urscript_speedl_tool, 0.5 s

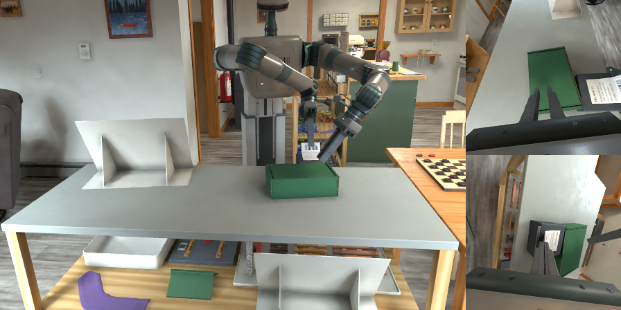R 307 469 1497, -4 82 -58, -6 -58 -81, 0. L 301 449 1266, -58 82 -2, -3 0 100, 20. Base. Camera 1401, -1 32 95, 100 4 0

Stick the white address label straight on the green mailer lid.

speedl(in_tool([-0.006, 0.094, -0.060, 0.00, 0.01, -0.01]), a=5) # right
rq_move(255) # right
speedl(in_tool([0.000, 0.000, 0.000, 0.00, 0.00, 0.00]), a=5) # left
rq_move(215) # left
set_base([0.000, 0.000, 0.000])
